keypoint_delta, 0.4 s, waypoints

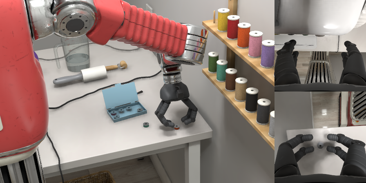R 82 855 1282, 8 95 -31, -97 0 -24, 33, tips 18 -25 130, 18 25 130, -18 25 130, -18 -25 130. L -502 634 1259, 0 100 0, 96 0 27, 126, tips 18 74 147, 18 -74 147, -18 -74 147, -18 74 147. Camera 878, -3 49 87, 100 6 0

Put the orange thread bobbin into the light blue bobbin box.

R500523499496499500505499502t500501500i500499500m500499500r500501500 L500500500
